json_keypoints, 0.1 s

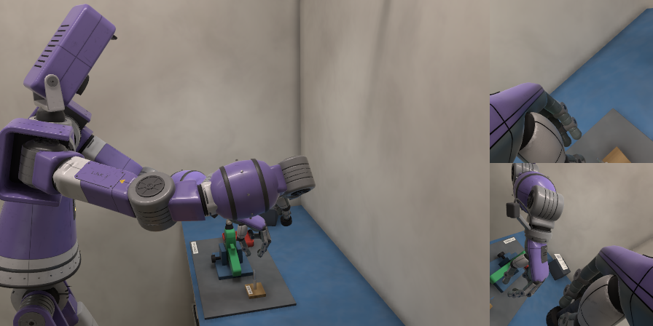R 562 -287 314, 28 32 -91, -9 95 31, 5, tips 15 36 124, 24 55 125, 7 56 125, -10 43 57. L 521 -138 136, 2 0 -100, -97 25 -2, 18, tips 15 -31 124, 24 -63 125, 6 -63 125, -10 -41 66. Base. Camera 209 -1286 771, 24 93 -29, 96 -26 -4
{"right": {"points": [529.1, -325.7, 423.1, 563.6, -299.3, 310.6, 561.4, -275.4, 318.3], "thumb": [14.8, 35.5, 124.1], "index": [23.6, 55.2, 124.9], "middle": [6.7, 56.2, 125.4], "ring": [-9.9, 42.5, 57.1]}, "left": {"points": [518.7, -137.4, 255.5, 503.2, -133.0, 135.1, 539.7, -142.3, 135.9], "thumb": [14.9, -30.7, 124.0], "index": [23.6, -63.4, 125.1], "middle": [6.2, -63.4, 125.5], "ring": [-9.8, -40.7, 66.4]}, "base": [0.0, 0.0, 0.000]}

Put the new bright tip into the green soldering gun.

{"right": {"points": [528.9, -325.5, 423.7, 563.2, -296.6, 312.0, 561.5, -277.6, 318.1], "thumb": [14.5, 42.6, 122.1], "index": [22.8, 53.4, 124.6], "middle": [6.0, 51.6, 123.8]}, "left": {"points": [518.7, -145.5, 236.0, 501.3, -141.4, 115.9, 537.7, -150.5, 116.2], "thumb": [15.0, -30.5, 124.0], "index": [23.6, -63.5, 125.1], "middle": [6.1, -63.7, 125.2], "ring": [-10.3, -40.4, 66.3]}, "base": [0.0, 0.1, 0.000]}
